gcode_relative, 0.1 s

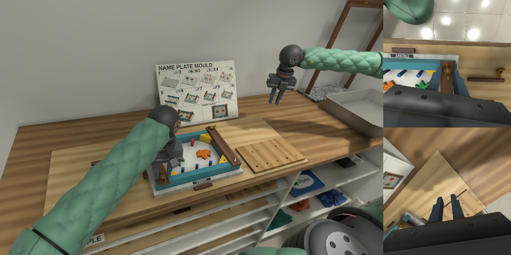R 683 -125 181, 0 0 -100, -47 -88 0, 19. L 475 448 101, 0 0 -100, 17 99 0, 27. Camera 26 570 647, 73 -33 -60, -35 -93 9

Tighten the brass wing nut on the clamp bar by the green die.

T2 G91 G1 X0.8 Y0.5 Z-3.4 A0.0 B0.0 C0.0 S0.0
